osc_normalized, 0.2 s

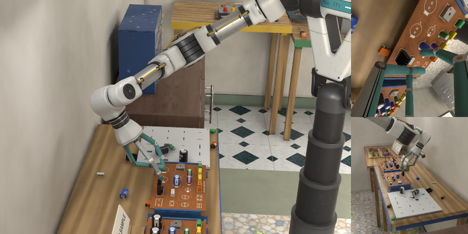R 535 -263 81, -34 42 -84, -59 60 54, 49, tips 0 29 180, 27 15 200, -27 15 200. Base. Camera 1498 844 1033, -61 -65 -45, -74 67 2

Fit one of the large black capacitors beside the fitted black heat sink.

[-0.122, -0.129, 0.048, -0.085, -0.279, 0.077, 0.45, 0.000, 0.000, 0.000, 0.000, 0.000, 0.000, 0.000, 0.000, 0.000, 0.000, 0.000, 0.000]
